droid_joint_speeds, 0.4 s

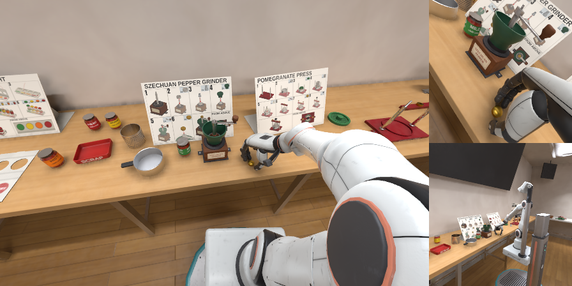R joints 22 -13 141 38 46 -101, 442 -24 821, -1 1 -100, 85 52 0, 40, tips 21 36 177, 33 99 178, 9 95 178, -14 58 91, -31 56 82. Torso joints 361. Base. Head -1 48. Camera 19 155 1426, 67 -1 -74, -2 -100 0

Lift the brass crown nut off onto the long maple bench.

[0.01, -0.01, -0.01, -0.02, 0.02, 0.01, 0.88, 0.005, 0.057, -0.013, -0.001, -0.017, -0.005, 0.000, -0.021, -0.008, 0.000, 0.000, -0.008, 0.003, 0.002, -0.006, 0.000, 0.000, 0.000, 0.000, 0.00, 0.00]
